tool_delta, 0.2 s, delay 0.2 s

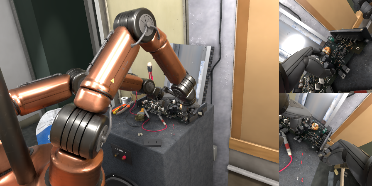R 145 524 924, -27 95 13, 75 12 65, 0, tips 13 32 104, 14 45 105, 5 38 53, -8 36 47. L 105 552 1060, 16 98 11, -81 20 -55, 40, tips 13 -12 104, 19 -64 105, 5 -66 105, -8 -36 47. Camera 579, -4 39 92, 99 10 0

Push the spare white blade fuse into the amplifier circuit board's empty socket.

R511452525499498497500t501508497i501492497m500500500r500500500 L500503507499500500485t504475494i498514497m500513497r500500500
